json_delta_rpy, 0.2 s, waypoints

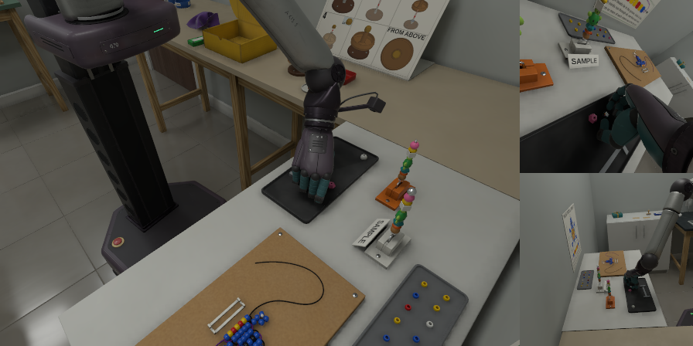R 646 57 3, 0 0 -100, 45 -89 0, 10, tips 17 29 107, 17 65 108, 6 43 74, -10 40 66, -22 40 59. Camera 842 -355 477, -48 55 -68, 78 63 -4

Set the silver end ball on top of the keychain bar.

{"arm": {"position": {"x": -0.1, "y": -0.2, "z": 0.7}, "rotation": {"roll": 0.0, "pitch": 0.2, "yaw": 0.1}, "grip": 0.03, "thumb": {"thumb_x": 0.0, "thumb_y": 5.0, "thumb_z": 0.0}, "index": {"index_x": 1.0, "index_y": -6.0, "index_z": 0.1}, "middle": {"middle_x": 0.0, "middle_y": 0.2, "middle_z": 0.3}, "ring": {"ring_x": 0.0, "ring_y": 0.1, "ring_z": -0.3}, "little": {"little_x": 0.2, "little_y": 0.0, "little_z": 0.1}}}
